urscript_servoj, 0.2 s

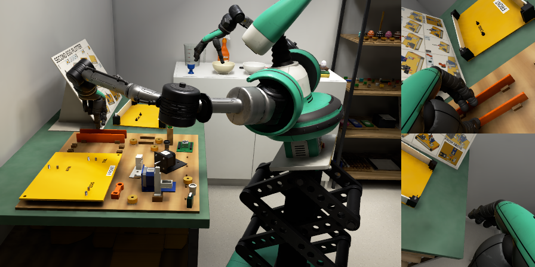R joints 117 76 -63 124 -91 93 -139, 462 -258 1051, 0 0 -100, 99 10 0, 96, tips 15 -12 123, 21 106 124, 4 106 125, -13 107 122, -28 104 102. L joints 121 60 -100 72 127 -74 -58, 607 324 927, 0 0 -100, -41 91 -1, 16, tips 15 -31 124, 24 -62 126, 6 -62 125, -10 -40 67, -21 -39 59. Torso joints 140. Base. Camera -142 1264 1378, 35 -85 -38, -92 -40 3
servoj([2.0449, 1.3275, -1.1073, 2.1596, -1.5943, 1.6147, -2.4195]) # right
rq_move(0) # right
set_thumb([0.015, -0.012, 0.123]) # right
set_index([0.021, 0.106, 0.124]) # right
set_middle([0.004, 0.106, 0.125]) # right
set_ring([-0.013, 0.107, 0.122]) # right
set_little([-0.028, 0.104, 0.102]) # right
servoj([2.1182, 1.0494, -1.7537, 1.2492, 2.2222, -1.2967, -1.0069]) # left
rq_move(213) # left
set_thumb([0.015, -0.031, 0.124]) # left
set_index([0.024, -0.062, 0.126]) # left
set_middle([0.006, -0.062, 0.125]) # left
set_ring([-0.010, -0.040, 0.067]) # left
set_little([-0.021, -0.039, 0.059]) # left
set_torso([0.140])
set_base([0.000, 0.000, 0.0000])

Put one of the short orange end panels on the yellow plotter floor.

servoj([2.0448, 1.3263, -1.1075, 2.1590, -1.5948, 1.6150, -2.4192]) # right
servoj([2.0905, 1.0599, -1.7534, 1.2645, 2.2173, -1.2701, -1.0171]) # left
set_middle([0.006, -0.063, 0.125]) # left
set_ring([-0.010, -0.040, 0.066]) # left
set_base([0.000, 0.000, -0.0006])
